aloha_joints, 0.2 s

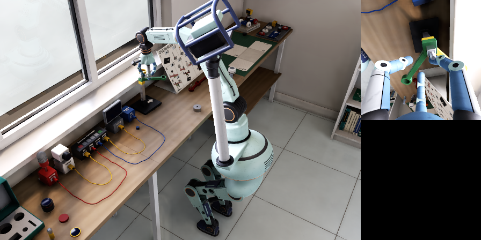R joints -1 16 77 -2 76 45, 510 5 228, -1 -2 -100, 73 -69 1, 40, tips 0 -28 146, 25 14 147, -24 14 146. Torso joints 145. Base. Camera -625 1346 1309, 44 -64 -63, -83 -56 0
[-0.023, 0.272, 1.345, -0.029, 1.333, 0.788, 0.28, 0.000, -0.028, 0.146, 0.025, 0.014, 0.147, -0.024, 0.014, 0.146, 0.145, 0.000, 0.000, 0.000]

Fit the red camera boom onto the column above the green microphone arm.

[0.043, 0.241, 1.321, -0.016, 1.387, 0.667, 0.29, 0.000, -0.028, 0.146, 0.026, 0.014, 0.147, -0.024, 0.014, 0.146, 0.145, 0.000, 0.000, 0.000]
